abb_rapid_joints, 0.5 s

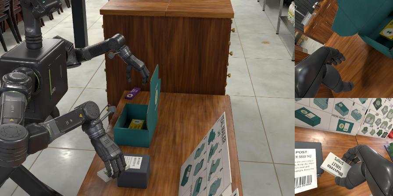R joints 79 72 -90 138 45 -88 105, 371 -286 117, 0 10 -99, 82 -57 -6, 45, tips 16 15 124, 21 75 125, 4 74 126, -13 74 122, -27 70 109. L joints -24 58 41 129 68 -78 0, 333 418 151, 2 8 -100, -97 26 0, 65, tips 15 -7 124, 21 -86 125, 4 -86 125, -13 -87 121, -27 -89 109. Torso joints 295. Base. Camera 653 -1389 929, -13 89 -43, 99 14 0
T_ROB_R: MoveAbsJ [79.1,71.6,-89.6,137.7,44.6,-88.3,105.0], vmax, fine, tool0;
T_ROB_R: g_MoveTo 44.7;
T_ROB_R: Set_thumb [15.7,14.8,124.3];
T_ROB_R: Set_index [21.1,74.6,125.1];
T_ROB_R: Set_middle [4.1,74.3,125.6];
T_ROB_R: Set_ring [-12.6,74.0,121.6];
T_ROB_R: Set_little [-27.1,70.1,109.0];
T_ROB_L: MoveAbsJ [-24.3,58.2,41.1,129.5,67.8,-78.2,0.2], vmax, fine, tool0;
T_ROB_L: g_MoveTo 64.6;
T_ROB_L: Set_thumb [14.7,-6.7,123.9];
T_ROB_L: Set_index [20.8,-86.1,125.0];
T_ROB_L: Set_middle [3.6,-86.5,125.2];
T_ROB_L: Set_ring [-12.7,-87.0,121.3];
T_ROB_L: Set_little [-27.2,-89.0,109.1];
Set_torso [294.8];
Set_base [0.0,0.0,0.0];

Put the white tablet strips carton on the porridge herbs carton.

T_ROB_R: MoveAbsJ [79.8,50.5,-89.0,137.4,45.1,-92.1,102.2], vmax, fine, tool0;
T_ROB_R: g_MoveTo 30.2;
T_ROB_R: Set_thumb [14.7,30.8,122.3];
T_ROB_R: Set_index [21.0,66.0,123.6];
T_ROB_R: Set_middle [4.3,68.9,123.7];
T_ROB_R: Set_ring [-12.4,72.2,121.3];
T_ROB_R: Set_little [-27.1,69.9,109.0];
T_ROB_L: g_MoveTo 65.0;
T_ROB_L: Set_thumb [14.8,-6.4,123.9];
T_ROB_L: Set_index [20.8,-86.3,125.0];
T_ROB_L: Set_middle [3.6,-86.7,125.2];
T_ROB_L: Set_ring [-12.6,-87.2,121.3];
Set_base [-0.1,0.1,0.0];
